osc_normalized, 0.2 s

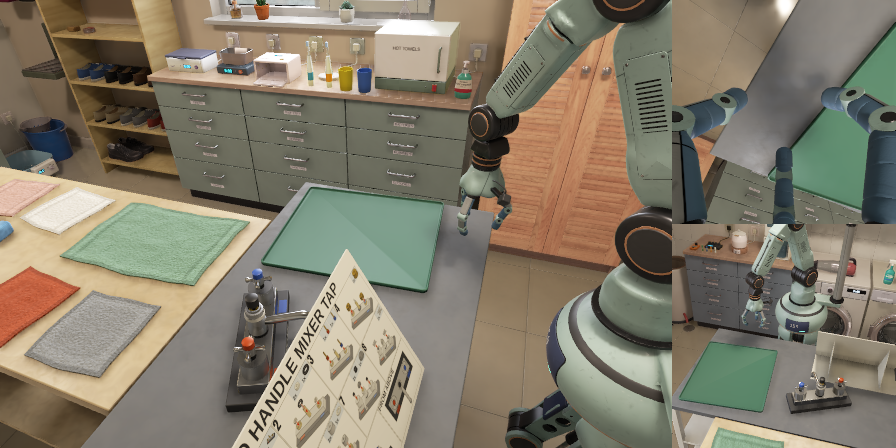R 285 -212 119, 0 0 -100, 100 7 0, 73, tips 0 -44 147, 39 23 147, -38 22 146. Base. Camera 262 685 738, 32 -75 -59, -93 -36 -5

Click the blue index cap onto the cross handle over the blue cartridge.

done
